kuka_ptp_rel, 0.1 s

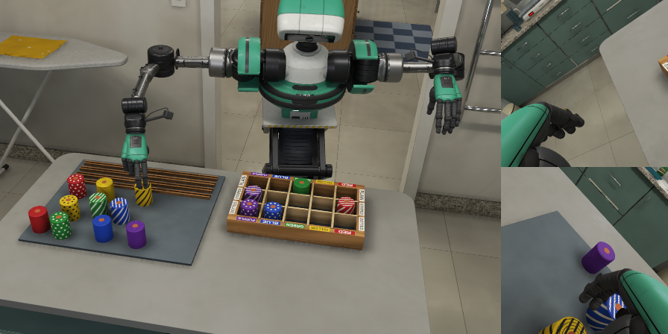R joints 71 94 -61 93 98 -52 -9, 504 -524 106, -1 0 -100, 99 11 -1, 70, tips 15 4 124, 24 89 125, 6 89 125, -10 40 66, -22 39 59. L joints 110 90 -64 119 89 -88 29, 443 362 293, 0 0 -100, -100 0 0, 96, tips 15 12 123, 21 -106 124, 4 -106 125, -13 -107 122, -28 -104 102. Torso joints 189. Base. Camera 1873 -212 1057, -83 1 -55, 0 100 2

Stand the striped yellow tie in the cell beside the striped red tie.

R: PTP_REL {A1 -0.03, A2 0.01, A3 -0.06, A4 -0.09, A5 0.09, A6 0.09, A7 -0.14}
R: GRIP(70.7)
